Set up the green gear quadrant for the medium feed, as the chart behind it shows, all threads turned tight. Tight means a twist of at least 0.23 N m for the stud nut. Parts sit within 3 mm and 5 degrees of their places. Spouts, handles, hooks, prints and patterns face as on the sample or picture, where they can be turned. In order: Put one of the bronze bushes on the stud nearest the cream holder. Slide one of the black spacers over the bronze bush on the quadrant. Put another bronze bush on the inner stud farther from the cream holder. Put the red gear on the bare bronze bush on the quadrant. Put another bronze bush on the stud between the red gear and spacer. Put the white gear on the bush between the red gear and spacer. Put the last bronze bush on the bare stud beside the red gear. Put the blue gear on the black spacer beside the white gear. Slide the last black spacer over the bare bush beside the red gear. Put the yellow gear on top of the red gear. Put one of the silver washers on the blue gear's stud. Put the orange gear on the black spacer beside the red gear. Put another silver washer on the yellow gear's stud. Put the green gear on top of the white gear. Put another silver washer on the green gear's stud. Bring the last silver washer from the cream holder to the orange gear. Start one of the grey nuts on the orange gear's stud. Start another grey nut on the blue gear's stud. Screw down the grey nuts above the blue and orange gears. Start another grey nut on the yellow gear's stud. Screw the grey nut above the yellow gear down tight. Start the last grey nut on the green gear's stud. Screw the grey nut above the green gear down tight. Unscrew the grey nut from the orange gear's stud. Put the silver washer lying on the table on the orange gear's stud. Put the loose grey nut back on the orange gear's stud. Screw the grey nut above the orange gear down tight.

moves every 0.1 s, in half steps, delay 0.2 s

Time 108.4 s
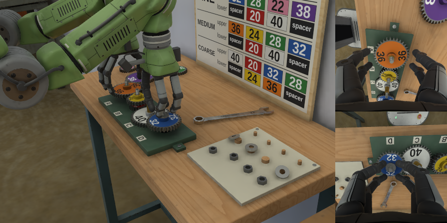C528 R495596437500600500453500588019t519483647i518518647m482518647r482483647e432557400 L468599486501600499584500555094t518555647i518445646m482445647r482555646e393556482

R514482492
R537476480m500501500e523472507 Le500502500
R562476467
R591486453
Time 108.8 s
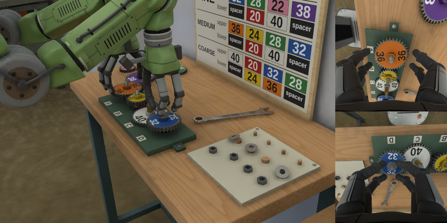C528 R497594436500600500453500588021t519481647i518519647m482518647r482481647e434555401 L468599486501600499584500555094t518555647i518445646m482445647r482555646e393556482

R611500443
R621510437
R621516437
R609522441
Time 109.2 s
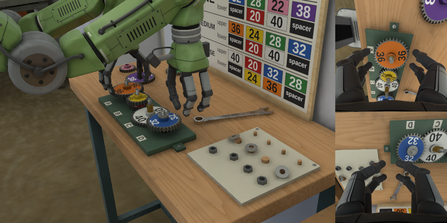C528 R517592426499600500453500588022t519481647i518519647m482519647r482481647e449551403 L468599486501600499583500555094t518555647i518445646m482445647r482555646e393556482

R595522448
R567522464
R540522478
R515524491
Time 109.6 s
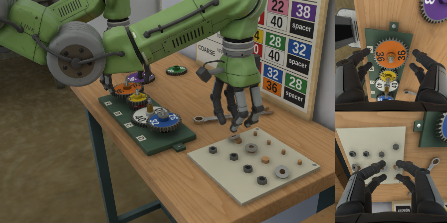C528 R538597414499600500453499588022t519481647i518519647m482519647r482481647e465547401 L468599486501600499583500555094t518555647i518445646m482445647r482555646e393556482

R502522499
R497516502
R497508502
R498502501
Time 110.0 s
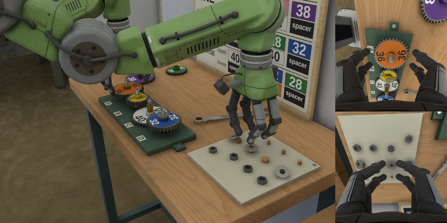C528 R542602412499600500453500588022t519481647i518519647m482519647r482481647e466548401 L468599486501600499584500555094t518555647i518445646m482445647r482555646e393556482

hold
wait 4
R497498502
hold
hold
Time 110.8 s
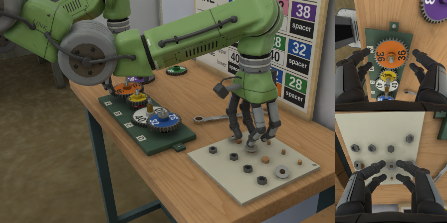C528 R542603412500600500453500588022t519481647i518519647m482519647r482481647e466548401 L468599486501600499583500555094t518555647i518445646m482445647r482555646e393556482

hold
R498504501
R499510503
R499518503
R499522503
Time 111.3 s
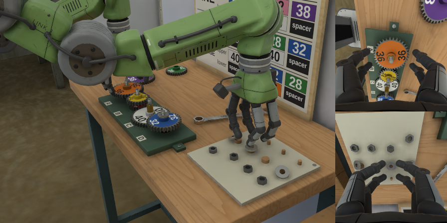C528 R542603413500600500453500588022t519481647i518519647m482519647r482481647e466548401 L468599486501600499583500555094t518555647i518445646m482445647r482555646e393556482

R498522501
R497518499
R499514498
R497510499
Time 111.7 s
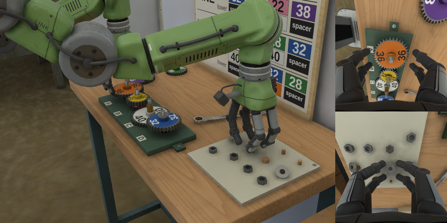C528 R542608413500600500453500588022t519481647i518519647m482519647r482481647e466549401 L468599486501600499583500555094t518555647i518445646m482445647r482555646e393556482

hold
hold
hold
Rt500505500i500494500m500495500r500505500
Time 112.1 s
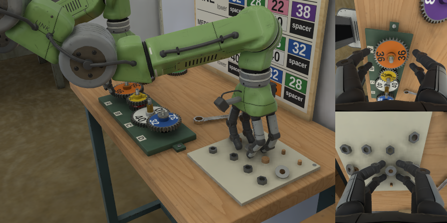C528 R542610413500600500453500588022t519481647i518519647m482519647r482481647e466549401 L468599486501600499583500555094t518555647i518445646m482445647r482555646e393556482

hold
R500498500t500505500i500494500m500495500r500505500
Rt500505500i500494500m500495500r500505500
Rt500505500i500494500m500495500r500505500
Rt500505500i500494500m500495500r500505500
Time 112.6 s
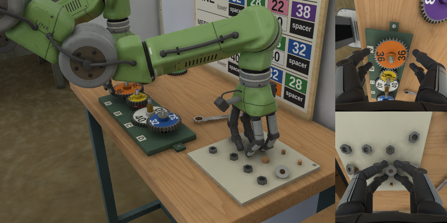C528 R543610413500600500453500588010t519487647i518512647m482514647r482486647e466549401 L468599486501600499583500555094t518555647i518445646m482445647r482555646e393556482

Rt500505500i500494500m500495500r500505500
Rt500505500m500495500r500506500
Rt500505500i500499499m500494500r500500499
Rt500503498i500493496m500495497r500505497
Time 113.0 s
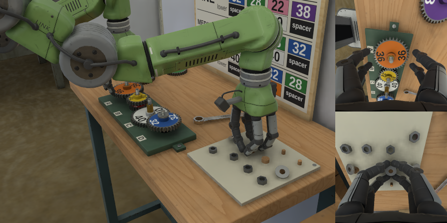C528 R543610413500600500453500588000t519492647i518507648m482509647r482491647e466549401 L468599486501600499583500555094t518555647i518445646m482445647r482555646e393556482

R496498500t500505496i500488494m500491495r500510495 L498498501t500496500i500503500m500503500r500496500
R493492504m500492495 L499494503t500494500i500505500m500505500r500494500
R486484511t499507497i500487495m500491496r500511496 L501490506i500505500
R467464527 L508478516i500506500m500505500r500495500
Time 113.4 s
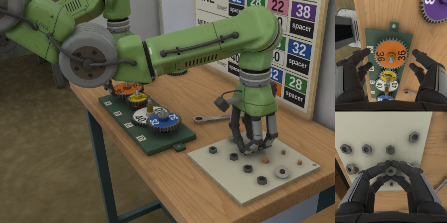C528 R542610413500600500453500588000t519493646i518506646m482506646r482493646e466549401 L468599486501600499584500555089t518552647i518447646m482447647r482552646e393556482

R445444545 L516468530500502500500m500504500
R422428565 L527462549500504500500t500499500
R407424579t500507497 L537468562500506500500t500498499
R398440587 L547478574500508500500t500499500i500504500m500503500r500496500
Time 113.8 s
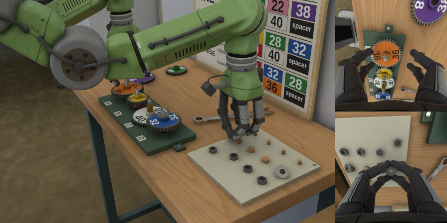C528 R533600421501600500453500588000t519493646i518505647m482506646r482493646e458551403 L472594492500600499584500554081t518549647i518453646m482452647r482548646e398553484

R396462590 L551490581502508499500t500494500i500511500m500511500r500488500
R396482590 L553500585502508499500t500499500i500502500m500502500r500497500
R395494589e448500510 L556506585502508499500i500497500m500498500r500503500e534492522
R395502589 L556510585502508499500e561476543
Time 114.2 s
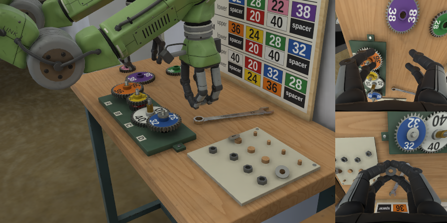C528 R512591439501600500453501588000t519493646i518505647m482506646r482493646e446552406 L483591508500600499587501549070t518545647i518459646m482459647r482540646e410548490

R394504587 L555514584502508499500
R396504588e466500509 L553518585502508499500e534484526
R399508584 L551520581502508499500e557464545
R414508570 L548520572502508499500
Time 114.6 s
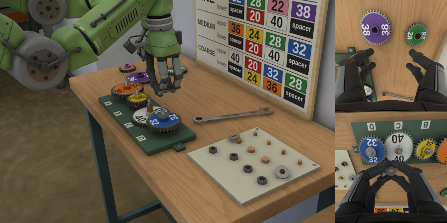C528 R492591457501600499453501588000t519493646i518505647m482506646r482493646e437552408 L494595525500600500590500544077t518547646i518454646m482454647r482547646e423543499

R432508554 L540518560502506499500
R459508534 L527522542501504497500
R477506516 L520518525
R490504503 L509520511
